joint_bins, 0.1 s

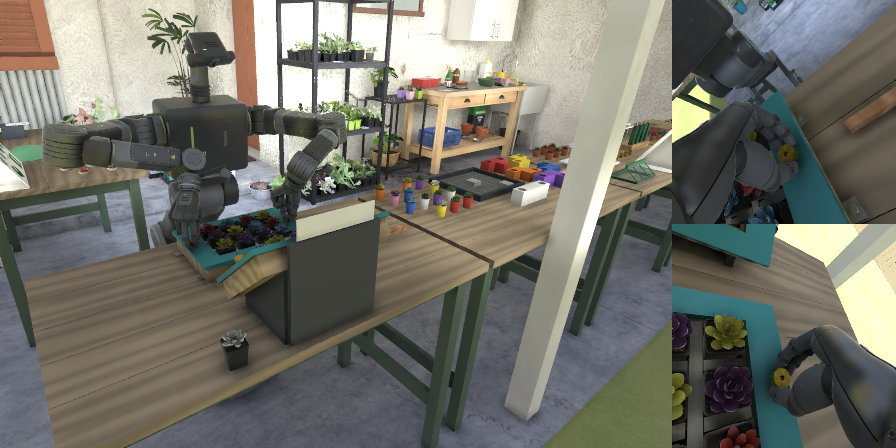R joints 106 47 -110 130 55 -94 121, 429 -207 73, 0 1 -100, 81 -58 -1, 17, tips 15 30 124, 24 62 126, 6 63 125, -10 43 55, -22 42 51. L joints 99 22 -101 79 125 -102 -126, 430 105 75, 0 -1 -100, 100 -5 0, 17, tips 14 -31 124, 25 -62 125, 7 -63 125, -10 -43 56, -22 -41 51. Torso joints 230. Base. Camera 1520 -559 627, -72 56 -41, 61 80 3

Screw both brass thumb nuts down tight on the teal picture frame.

134 116 121 114 151 122 162 5 128 128 128 128 128 128 128 128 128 128 128 128 128 128 128 133 121 120 134 118 124 98 4 128 128 128 128 128 128 128 128 128 128 128 128 128 128 128 129 128 128 128
